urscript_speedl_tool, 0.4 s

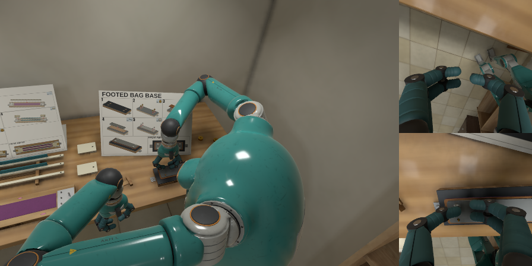R -29 858 712, -1 100 -1, 92 1 39, 13, tips 0 -16 130, 12 15 130, -12 15 130. L -173 820 422, 0 100 0, 79 0 62, 14, tips 0 16 129, 12 -15 131, -12 -15 131. Base. Camera 1700, 9 66 74, 99 -14 0

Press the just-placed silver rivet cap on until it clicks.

speedl(in_tool([0.000, 0.000, -0.035, 0.00, 0.00, 0.00]), a=5) # right
rq_move(225) # right
set_thumb([0.000, 0.007, -0.010]) # right
set_index([0.000, 0.000, 0.000]) # right
set_middle([0.000, 0.000, 0.000]) # right
speedl(in_tool([0.000, 0.000, 0.000, 0.00, 0.00, 0.00]), a=5) # left
rq_move(227) # left
set_thumb([0.000, 0.000, 0.000]) # left
set_index([0.000, 0.000, 0.000]) # left
set_middle([0.000, 0.000, 0.000]) # left
set_base([0.000, 0.000, 0.000])
